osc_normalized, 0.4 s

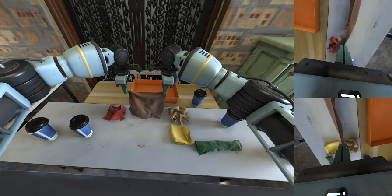R 582 -73 260, -1 0 -100, 100 -1 -1, 2. L 582 150 256, 0 0 -100, -100 0 0, 2. Base. Head 3 45. Camera 161 5 630, 71 4 -71, 5 -100 0

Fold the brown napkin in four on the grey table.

[-0.172, -0.009, -0.169, 0.000, 0.000, 0.000, 0.95, -0.169, -0.012, -0.167, 0.000, 0.000, 0.000, 0.93, 0.000, 0.000, 0.000, 0.000, 0.000]
